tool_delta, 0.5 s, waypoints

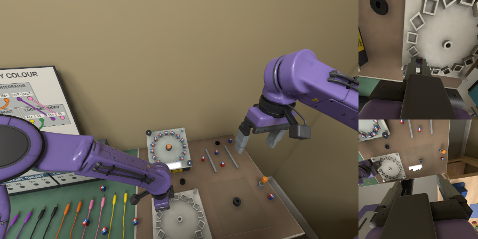R 222 311 275, 0 100 0, 98 0 20, 94. L -66 619 231, 0 100 0, 20 0 -98, 15. Base. Camera 652, 0 62 79, 100 0 0

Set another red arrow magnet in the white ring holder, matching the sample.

R500500500 L500500497500500501515 B500500500
